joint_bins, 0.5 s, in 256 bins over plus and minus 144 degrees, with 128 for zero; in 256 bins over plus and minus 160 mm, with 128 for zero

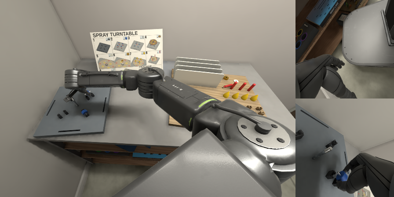R joints 73 6 -81 64 36 -70 42, 650 16 892, 8 -25 -96, 95 30 0, 12, tips 13 22 104, 12 56 105, 6 38 52, -9 35 47, -18 35 43. L joints 13 35 -105 61 -12 -19 64, 110 258 432, -30 35 -89, -57 68 46, 81, tips 13 10 103, 18 -89 104, 3 -90 105, -11 -90 102, -24 -88 86. Torso joints 712. Base. Head -32 52. Camera 117 -39 1376, 52 -33 -79, -53 -85 0

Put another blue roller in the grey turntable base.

127 127 128 127 127 129 128 0 128 128 128 128 128 128 128 128 128 128 128 128 128 128 128 128 128 128 128 128 128 128 255 128 128 128 128 128 128 128 128 128 128 128 128 128 128 128 128 128 128 128 128 128
